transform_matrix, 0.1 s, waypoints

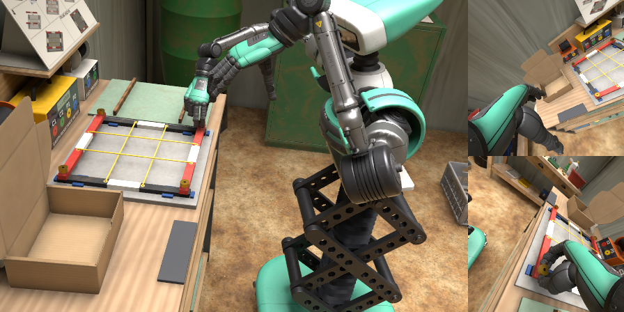R 476 -167 920, 0 -1 -100, 27 96 -1, 20, tips 14 30 124, 24 65 125, 7 64 125, -10 40 66, -22 39 59. L 414 323 1268, 0 0 -100, -100 0 0, 96, tips 15 12 123, 21 -106 124, 4 -106 125, -13 -107 122, -28 -104 102. Base. Camera 519 1203 1701, -10 -83 -55, -99 6 9
right matrix: -0.962 0.275 0.000 0.476 0.275 0.962 -0.005 -0.167 -0.001 -0.005 -1.000 0.920; gripper: 0.020; thumb: 0.014 0.030 0.124; index: 0.024 0.065 0.125; middle: 0.007 0.064 0.125; ring: -0.010 0.040 0.066; little: -0.022 0.039 0.059
left matrix: 0.000 -1.000 0.000 0.414 -1.000 0.000 -0.003 0.323 0.003 0.000 -1.000 1.268; gripper: 0.096; thumb: 0.015 0.012 0.123; index: 0.021 -0.106 0.124; middle: 0.004 -0.106 0.125; ring: -0.013 -0.107 0.122; little: -0.028 -0.104 0.102
base: 0.000 0.000 0.000

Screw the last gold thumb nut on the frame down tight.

right matrix: -0.683 0.731 0.000 0.475 0.731 0.683 -0.004 -0.167 -0.003 -0.003 -1.000 0.921; gripper: 0.001; thumb: 0.018 0.058 0.113; index: 0.022 0.052 0.121; middle: 0.006 0.051 0.119; ring: -0.010 0.040 0.063; little: -0.021 0.040 0.057
left matrix: 0.000 -1.000 -0.001 0.413 -1.000 0.000 0.001 0.323 -0.001 0.001 -1.000 1.268
base: -0.001 0.000 0.000
